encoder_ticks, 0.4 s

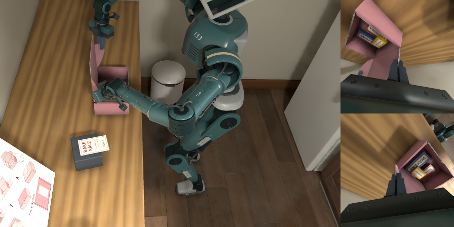R joints 110 30 -114 86 109 -71 -5, 531 -127 184, 7 11 -99, -83 56 0, 2. L joints 102 58 -111 107 100 -38 -10, 523 173 167, 39 -52 -76, 80 60 0, 2. Torso joints 382. Base. Camera 391 1154 1227, -12 -64 -76, -99 7 10
3299,2384,755,3025,3293,1241,1989,2,3207,2710,785,3260,3185,1621,1934,2,382,0,0,2048

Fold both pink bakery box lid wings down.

3337,2354,725,3055,3274,1265,2337,0,3203,2667,809,3381,2762,1511,2590,0,375,0,0,2048
